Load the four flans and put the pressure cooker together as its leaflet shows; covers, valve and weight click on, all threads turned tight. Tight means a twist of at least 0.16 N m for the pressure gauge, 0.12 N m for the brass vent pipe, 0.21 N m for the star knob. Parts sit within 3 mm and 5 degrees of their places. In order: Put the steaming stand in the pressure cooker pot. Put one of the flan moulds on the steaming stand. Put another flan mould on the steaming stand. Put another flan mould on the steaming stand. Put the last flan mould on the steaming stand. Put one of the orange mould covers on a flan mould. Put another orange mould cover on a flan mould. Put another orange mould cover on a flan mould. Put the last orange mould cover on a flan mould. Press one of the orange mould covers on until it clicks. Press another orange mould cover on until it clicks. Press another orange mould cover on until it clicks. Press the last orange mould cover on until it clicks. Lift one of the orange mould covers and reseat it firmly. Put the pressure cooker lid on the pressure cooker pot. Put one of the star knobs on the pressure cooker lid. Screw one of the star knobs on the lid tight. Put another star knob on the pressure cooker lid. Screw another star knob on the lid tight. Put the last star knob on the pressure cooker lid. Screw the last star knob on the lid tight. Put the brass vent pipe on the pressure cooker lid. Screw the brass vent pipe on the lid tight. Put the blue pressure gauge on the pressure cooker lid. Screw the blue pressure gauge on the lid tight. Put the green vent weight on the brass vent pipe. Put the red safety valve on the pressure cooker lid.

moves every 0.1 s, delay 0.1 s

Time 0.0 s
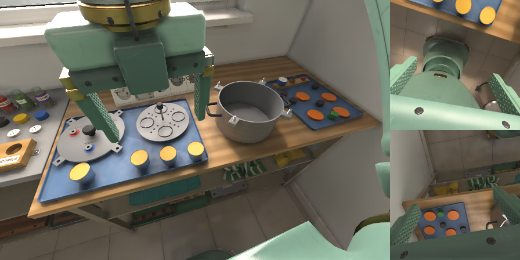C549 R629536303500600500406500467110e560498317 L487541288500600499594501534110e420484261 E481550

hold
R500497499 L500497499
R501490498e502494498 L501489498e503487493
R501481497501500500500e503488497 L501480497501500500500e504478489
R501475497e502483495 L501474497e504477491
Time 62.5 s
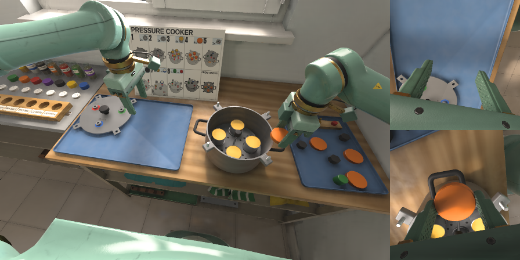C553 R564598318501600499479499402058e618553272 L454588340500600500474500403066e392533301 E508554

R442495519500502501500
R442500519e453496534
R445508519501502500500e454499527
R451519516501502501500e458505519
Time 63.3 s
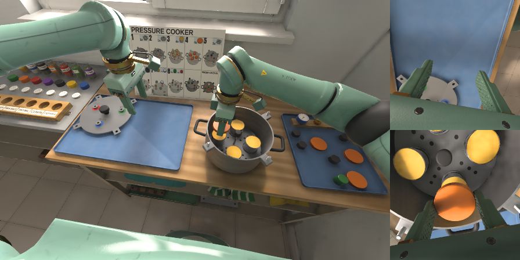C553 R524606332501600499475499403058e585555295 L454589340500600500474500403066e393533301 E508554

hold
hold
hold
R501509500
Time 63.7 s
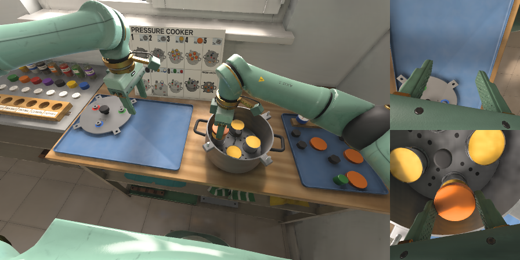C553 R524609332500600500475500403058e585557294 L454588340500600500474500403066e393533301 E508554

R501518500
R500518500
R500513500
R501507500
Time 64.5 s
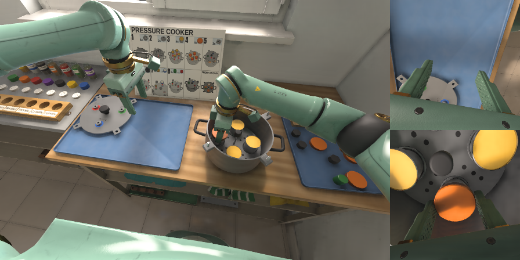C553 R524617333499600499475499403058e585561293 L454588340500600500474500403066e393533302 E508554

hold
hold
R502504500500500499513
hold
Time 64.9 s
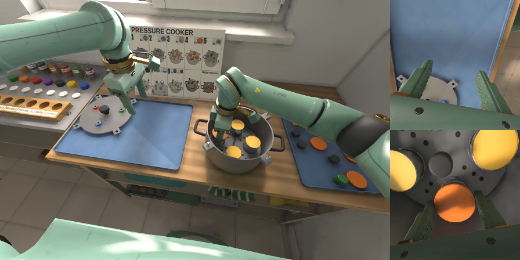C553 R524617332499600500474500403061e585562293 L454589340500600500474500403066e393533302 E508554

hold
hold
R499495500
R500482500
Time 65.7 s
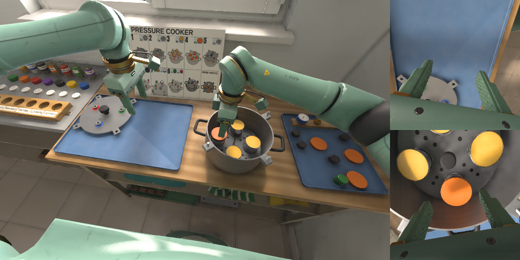C553 R525602332500600500479500402071e586554294 L454588340500600500474500403066e393533301 E508554

R538457499500486500500
R551474498500486500500
R559490498500486500500
R562502498500486500500
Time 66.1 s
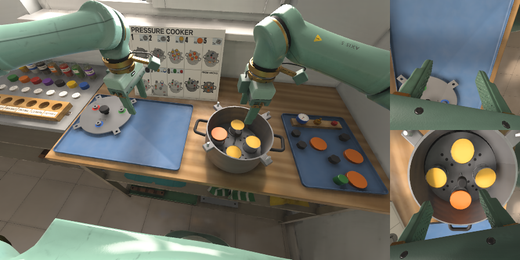C553 R543586332500600500500500400071e599541291 L454589340500600500474500403066e392533301 E508554

R562510498500486500500
R561516498500486499500
R559518498500486499500
R559518498500486499500
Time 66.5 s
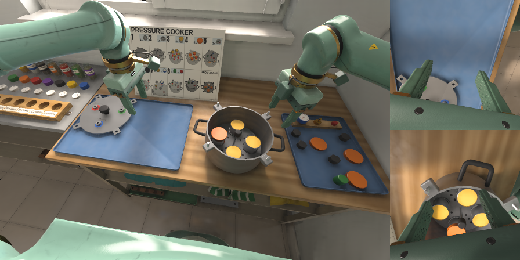C553 R569591331500600500521500402071e615540278 L454588340500600500474500403066e392533301 E508554

R558518498500487500500
R559519498500487500500
R559521498501486499500
R557523498501486499500
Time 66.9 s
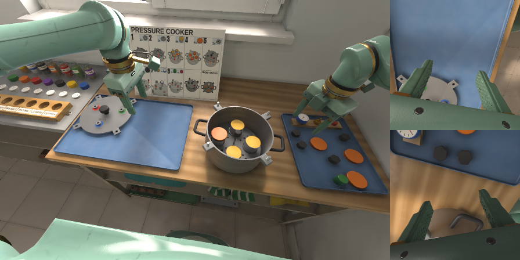C553 R595600331499600499541500409071e625541267 L454588340500600500474500403066e392533301 E508554

R555526499501486499500
R550532499500487499500
R543535499500487499500
R528534499501490500500
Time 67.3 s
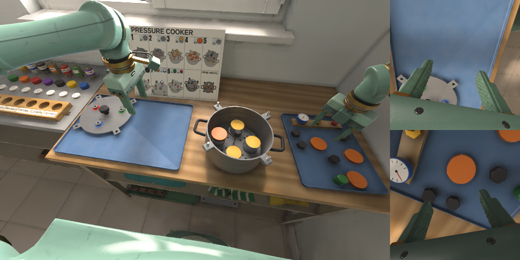C553 R618613330500600499559499419071e628544260 L454588340500600500474500403066e392533301 E508554

R513528499501493500500
R503515500
R500505500501499499500
hold
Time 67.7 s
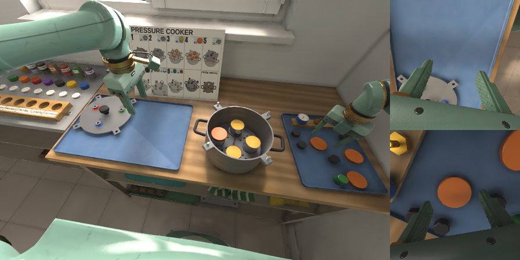C553 R624622330500600499566500425071e628549260 L454588340500600500474500403066e392533301 E508554

hold
R500499500500500500500
hold
R499505500
R499515499
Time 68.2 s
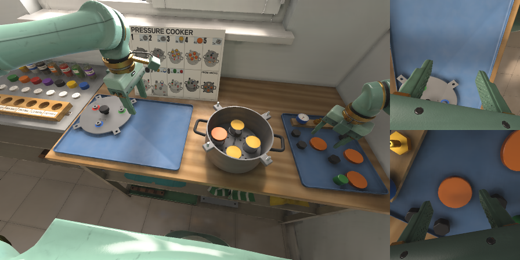C553 R624622330500600500566500425071e628549260 L454588340500600500474500403066e392533301 E508554

R499521499
R500520500
R500514500
hold
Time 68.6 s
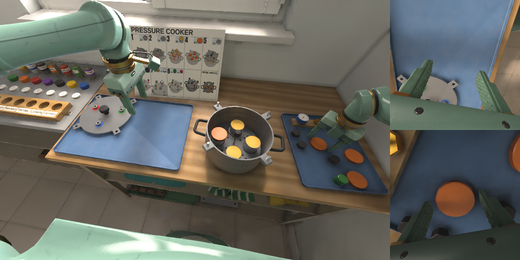C553 R624630330500600500566500425071e626553261 L454588340500600500474500403066e392533301 E508554

hold
R500500499
hold
R500500499500500500460
R500500499500500500460
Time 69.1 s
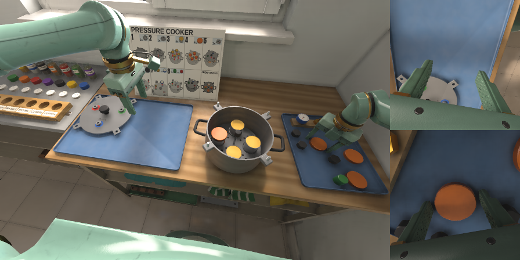C553 R623631330500600500566500425070e626553261 L454588340500600500474500403066e392533301 E508554

R500500500500500500460
R500500500500500500490
R500492500500500500490
R500477500500500500490
R495463499500498500500
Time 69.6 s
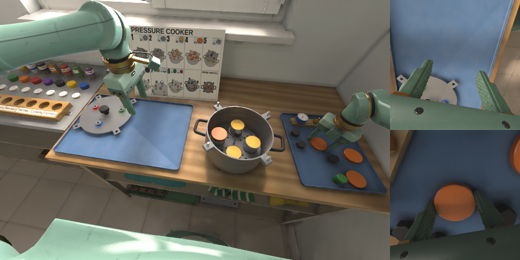C553 R623630330500600500566499425058e626553261 L454589340500600500474500403066e392533301 E508554

R485454496500495500500
R472455494500493501500
R459461492499491501500
R449470490499490500500e500485503
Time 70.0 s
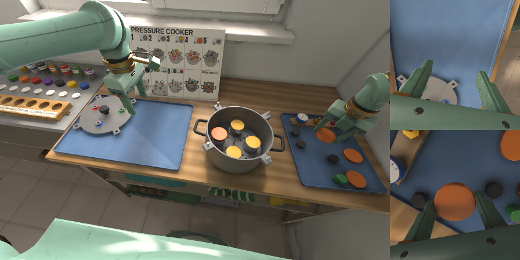C553 R617613329500600501571500429058e629545258 L454588340500600500474500403066e392533301 E508554

R444476489499490500500
R443480489499490501500
R442483488499490501500
R441484488499490501500
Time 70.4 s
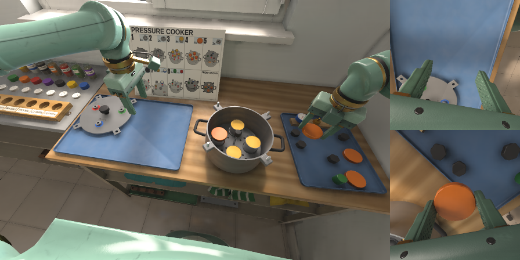C553 R594602325501600500580500440058e628540261 L454589340500600500474500403066e393533302 E508554

R441485488499491500500
R441487489500490500500
R441488489500490501500
R440492488499490501500
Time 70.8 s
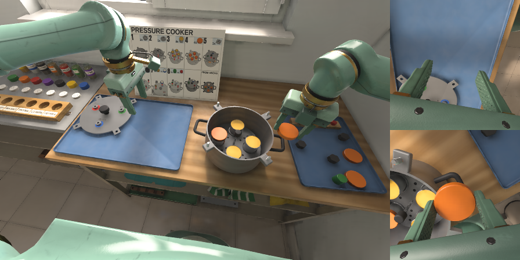C553 R569596320501600500588499452058e622539271 L454589340500600500474500403066e393533301 E508554

R441499488499491501500
R445510488500491501500
R453525490500490501500
R468532494500492501500
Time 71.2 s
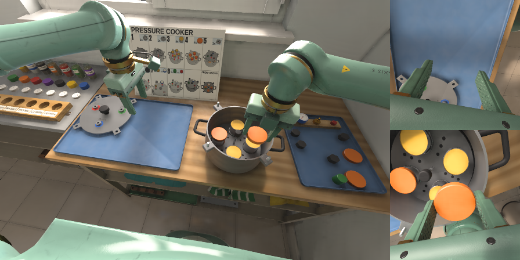C553 R544596315501600500594499465058e609540284 L454589340500600500474500403066e393533301 E508554

R484530497500495501500
R496521498501497500500
R499510499
hold
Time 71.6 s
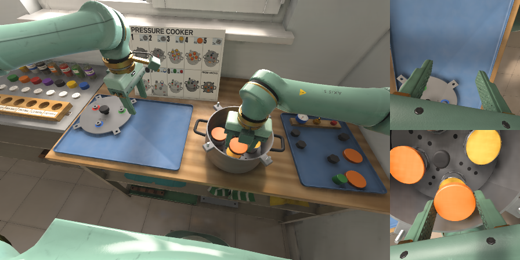C553 R535608313500600499597499474058e602548288 L454589340500600500474500403066e392533301 E508554

R500500500
hold
R500506500
R499516500
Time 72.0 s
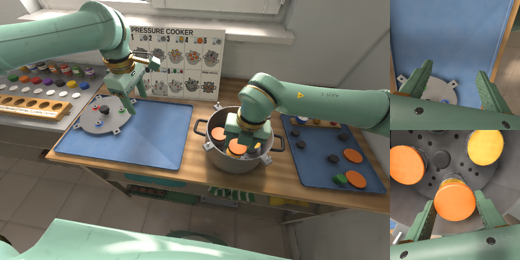C553 R535608314501600500597500474058e602548288 L454589340500600500474500403066e392533301 E508554

R499519500
R499513500
R500508500500500501500
R500506499
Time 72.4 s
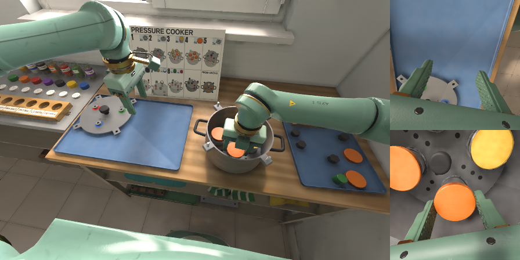C553 R535615314501600500597499474058e601552288 L454589340500600500474500403066e392533301 E508554

R501505500
R502503500
R503503500
R501503499
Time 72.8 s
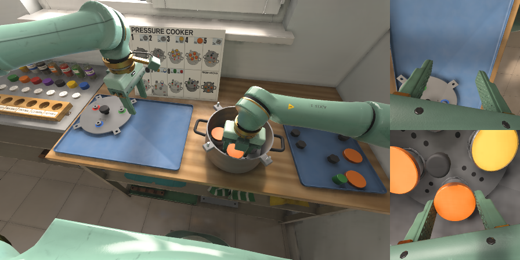C553 R535617314500600500597500474058e602553287 L454589340500600500474500403066e393533301 E508554

R500503499
hold
hold
R501502500500500500513
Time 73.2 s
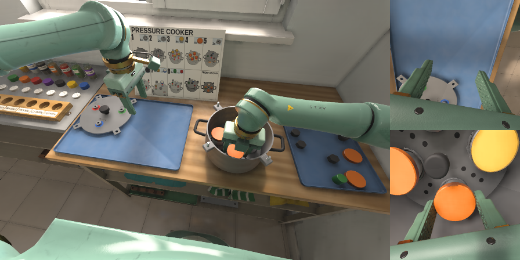C553 R535618314500600500597500474058e602554287 L454589340500600500474500403066e393533302 E508554

hold
hold
hold
R499497499
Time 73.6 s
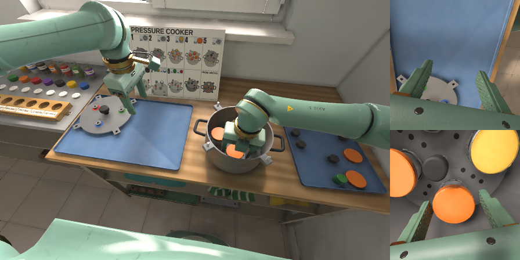C553 R536619314500600500597500474071e602554287 L454589340500600500474500403066e392533301 E508554

R500484499
R501467499500499500500
R503453500500496500500
R508447500500492500500
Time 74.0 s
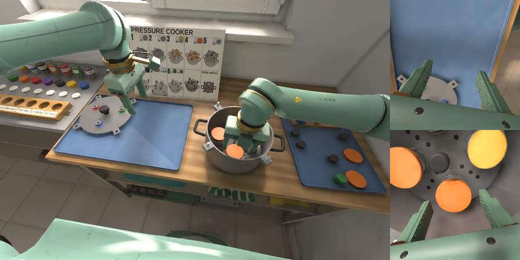C553 R536609314500600500597500476071e603550287 L454589340500600500474500403066e392533301 E508554

R525453500500487500500
R542466500500484499500
R554482501500482500500
R559496501499482500500
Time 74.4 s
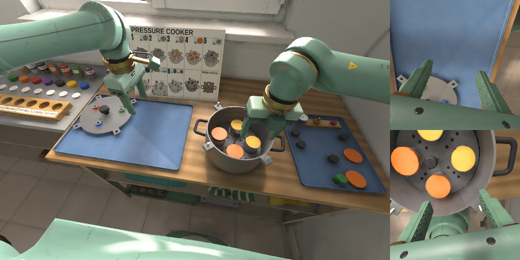C553 R549591314500600501600500495071e611536283 L454589340500600500474500403066e392533301 E508554

R559505501499483499500
R559509501500483499500
R560513501501482500500
R559514501501482500500
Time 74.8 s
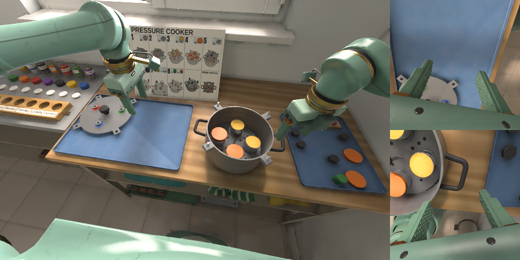C553 R574594315500600500598500522071e625534267 L454589340500600500474500403066e393533301 E508554

R560514501500482499500
R558514501500482499500
R558514501501483499500
R559514501501483499500
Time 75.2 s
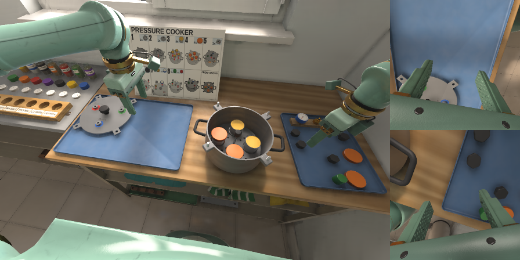C553 R600600315500600499588501547071e632535253 L454589340500600500474500403066e392533301 E508554

R558514501500482499500
R558515501500482500500
R557517501501483500500
R557518501501482499500
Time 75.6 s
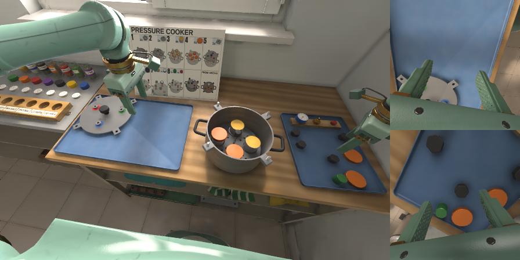C553 R625607316499600499573501569071e635536246 L454589340500600500474500403066e392533301 E508554

R555521501501482499500
R548524502501484499500
R533525502501487499500
R517522501501491499500
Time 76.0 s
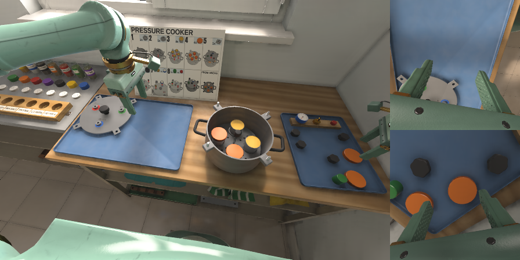C553 R648617316499600499553501585071e634540248 L454589340500600500474500403066e392533301 E508554

R506513500
R502505500500499499500
hold
hold
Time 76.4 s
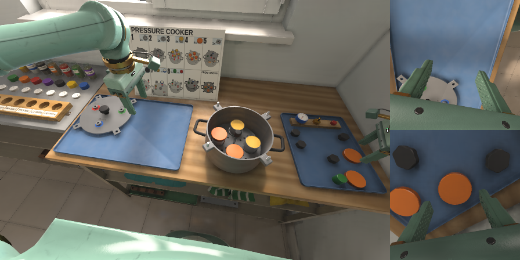C553 R651621316500600500548500588071e633542250 L454589340500600500474500403066e392533301 E508554

R499499500
hold
R499499500
R499498500
R499498500
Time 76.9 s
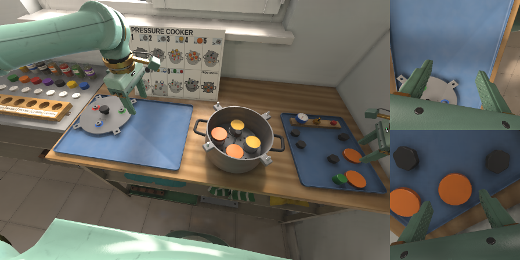C553 R650621316500600500548500588071e633542250 L454589340500600500474500403066e392533301 E508554

hold
hold
R499511501e498501505
R498522501
R499524501
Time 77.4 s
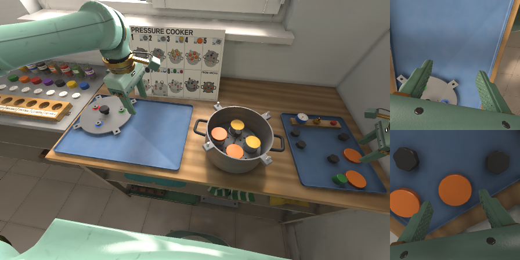C553 R650623316500600500548500588071e633542251 L454588340500600500474500403066e392533302 E508554

R500519500
R499511500
hold
hold
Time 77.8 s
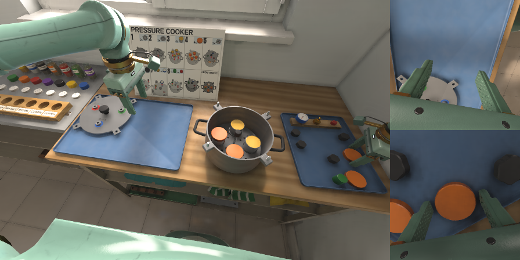C553 R650631317500600499548500588071e631546254 L454588340500600500474500403066e392533301 E508554

hold
hold
hold
R501500499
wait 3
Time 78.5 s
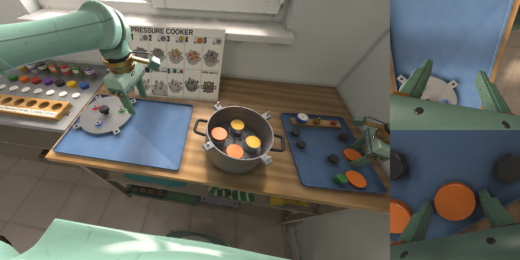C553 R650631317500600500548500588071e631546254 L454588340500600500474500403066e392533301 E508554

R500500500500500500460
R500500500500500500460
R500499500500500500460
R500499499500500500490
R500491499500500500490
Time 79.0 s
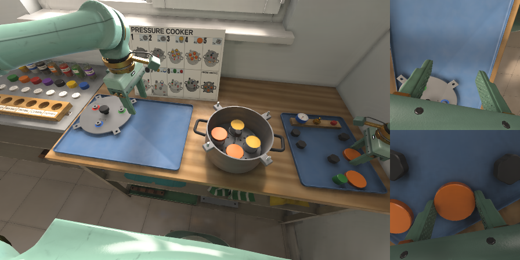C553 R650631317500600500548500588057e631546254 L454588340500600500474500403066e392533301 E508554

R500476500500500500490
R491466502500504500500
R475464506500510500500
R460466509500516501500
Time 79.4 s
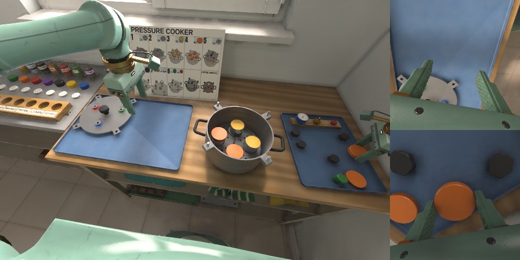C553 R648623317500600500550500587057e633542251 L454588340500600500474500403066e392533301 E508554

R449472512499518501500
R443476514499519501500
R441478515499520500500
R440480514500520500500
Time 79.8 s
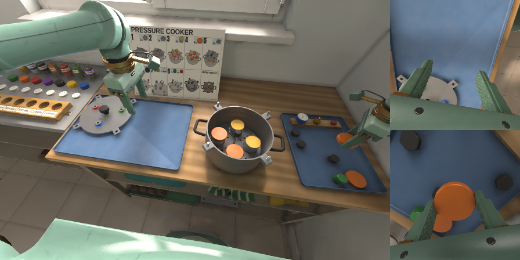C553 R628610322500600500571500571057e633537252 L454588340500600500474500403066e392533301 E508554

R439481514500519501500
R440482514499519501500
R441482514499519501500
R440482515500519501500e479493532
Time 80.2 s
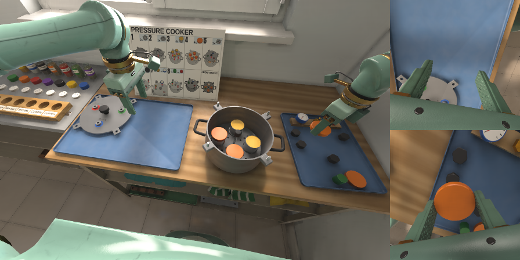C553 R603602329500600500588500547057e628536262 L454588340500600500474500403066e392533301 E508554

R441483514500519500500
R440483514500520500500
R440485515500520501500
R440490515500519501500
